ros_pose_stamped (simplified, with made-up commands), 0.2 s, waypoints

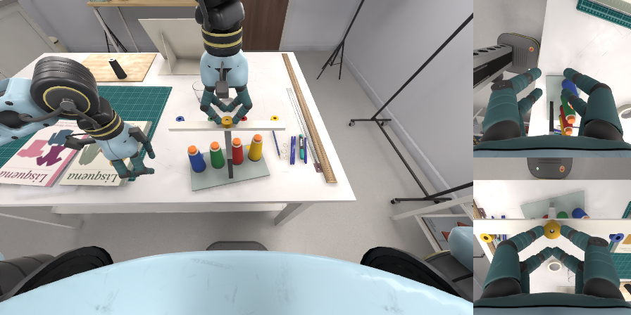R 404 24 306, 0 0 -100, -2 100 0, 20, tips 18 -18 130, 19 18 131, -19 6 127, -19 -6 127. L 334 249 195, 1 0 -100, 97 22 0, 32, tips 19 24 131, 19 -24 131, -19 -24 131, -19 24 131. Base. Head 0 57. Camera 123 2 557, 54 0 -84, 0 -100 0
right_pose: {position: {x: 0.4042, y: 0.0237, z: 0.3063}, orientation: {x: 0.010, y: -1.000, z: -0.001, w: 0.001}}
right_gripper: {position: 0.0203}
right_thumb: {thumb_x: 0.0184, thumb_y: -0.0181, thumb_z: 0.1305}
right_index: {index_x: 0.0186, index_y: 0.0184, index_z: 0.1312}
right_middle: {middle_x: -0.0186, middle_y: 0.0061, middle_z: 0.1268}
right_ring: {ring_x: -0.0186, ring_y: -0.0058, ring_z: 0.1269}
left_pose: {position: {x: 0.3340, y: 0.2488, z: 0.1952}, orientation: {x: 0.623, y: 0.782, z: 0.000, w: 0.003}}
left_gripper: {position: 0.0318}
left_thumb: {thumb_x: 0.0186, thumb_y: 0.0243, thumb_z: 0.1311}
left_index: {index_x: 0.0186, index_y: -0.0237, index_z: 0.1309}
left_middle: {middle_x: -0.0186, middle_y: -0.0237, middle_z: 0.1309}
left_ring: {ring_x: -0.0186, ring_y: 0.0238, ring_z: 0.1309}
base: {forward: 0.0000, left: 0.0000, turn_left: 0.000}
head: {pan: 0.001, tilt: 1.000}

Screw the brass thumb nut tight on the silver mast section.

right_pose: {position: {x: 0.4040, y: 0.0238, z: 0.3069}, orientation: {x: 0.010, y: -1.000, z: 0.000, w: 0.001}}
right_gripper: {position: 0.0060}
right_thumb: {thumb_x: 0.0184, thumb_y: -0.0151, thumb_z: 0.1295}
right_index: {index_x: 0.0186, index_y: 0.0124, index_z: 0.1292}
right_middle: {middle_x: -0.0186, middle_y: 0.0041, middle_z: 0.1259}
right_ring: {ring_x: -0.0186, ring_y: -0.0038, ring_z: 0.1259}
left_pose: {position: {x: 0.3339, y: 0.2489, z: 0.1951}, orientation: {x: 0.623, y: 0.782, z: 0.000, w: 0.004}}
left_gripper: {position: 0.0320}
left_index: {index_x: 0.0186, index_y: -0.0238, index_z: 0.1309}
left_middle: {middle_x: -0.0186, middle_y: -0.0231, middle_z: 0.1308}
left_ring: {ring_x: -0.0186, ring_y: 0.0239, ring_z: 0.1309}
base: {forward: -0.0001, left: 0.0000, turn_left: 0.000}
